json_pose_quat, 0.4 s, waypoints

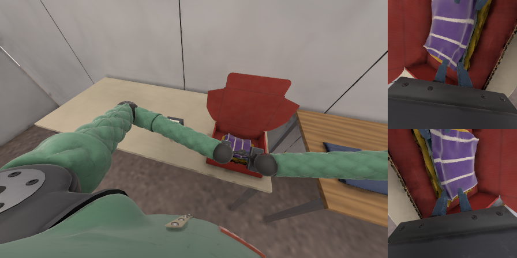R 564 -156 76, 61 12 -78, 79 0 61, 26. L 564 -34 75, 61 -12 -79, -79 0 -61, 24. Base. Head 17 49. Camera 137 21 716, 62 20 -76, 29 -96 0
{"right": {"position": [0.564, -0.156, 0.076], "rotation": [0.188, 0.653, 0.682, 0.269], "gripper": 0.026}, "left": {"position": [0.564, -0.034, 0.075], "rotation": [0.186, -0.656, 0.680, -0.269], "gripper": 0.024}, "base": [0.000, 0.000, 0.000], "head": [0.299, 0.849]}

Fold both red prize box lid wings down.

{"right": {"position": [0.541, -0.163, 0.116], "rotation": [0.173, 0.659, 0.687, 0.254]}, "left": {"position": [0.540, -0.029, 0.116], "rotation": [0.174, -0.661, 0.685, -0.253], "gripper": 0.025}, "head": [0.297, 0.849]}
